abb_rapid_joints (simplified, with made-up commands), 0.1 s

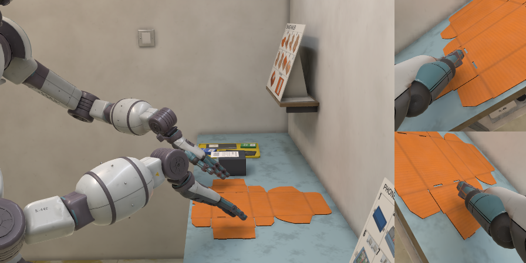R joints 39 41 -28 106 38 -67 13, 680 -254 790, -4 -3 -100, 94 34 -5, 33, tips 72 128 91, 37 174 124, 6 190 126. L joints 60 44 -58 103 33 -64 44, 710 169 790, -5 1 -100, -98 18 5, 33, tips 73 -128 92, 37 -174 124, 6 -189 126. Torso joints 496. Base. Camera 504 -1457 1388, 14 96 -24, 99 -15 -3
T_ROB_R: MoveAbsJ [39.3,41.3,-27.7,105.7,37.6,-67.2,12.5], v10, fine, tool0;
T_ROB_R: g_MoveTo 33.2;
T_ROB_R: Set_thumb [72.0,128.1,91.5];
T_ROB_R: Set_index [37.0,173.8,124.1];
T_ROB_R: Set_middle [6.2,189.6,126.0];
T_ROB_L: MoveAbsJ [60.2,44.2,-58.1,103.4,32.7,-64.3,43.7], v10, fine, tool0;
T_ROB_L: g_MoveTo 33.4;
T_ROB_L: Set_thumb [72.8,-127.8,91.5];
T_ROB_L: Set_index [37.3,-173.9,124.0];
T_ROB_L: Set_middle [6.4,-189.4,126.0];
Set_torso [496.0];
Set_base [0.0,0.0,0.0];

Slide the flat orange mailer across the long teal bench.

T_ROB_R: MoveAbsJ [38.1,40.7,-28.1,104.1,36.2,-64.8,11.9], v150, fine, tool0;
T_ROB_R: g_MoveTo 33.3;
T_ROB_R: Set_thumb [72.1,128.0,91.5];
T_ROB_R: Set_index [37.3,176.8,119.0];
T_ROB_R: Set_middle [6.2,189.0,126.5];
T_ROB_L: MoveAbsJ [58.6,43.6,-58.3,101.8,30.8,-62.0,43.9], v150, fine, tool0;
T_ROB_L: g_MoveTo 33.5;
T_ROB_L: Set_thumb [73.3,-127.4,91.8];
T_ROB_L: Set_index [37.7,-177.0,119.0];
T_ROB_L: Set_middle [6.3,-188.9,126.5];
Set_base [0.0,-0.1,0.0];
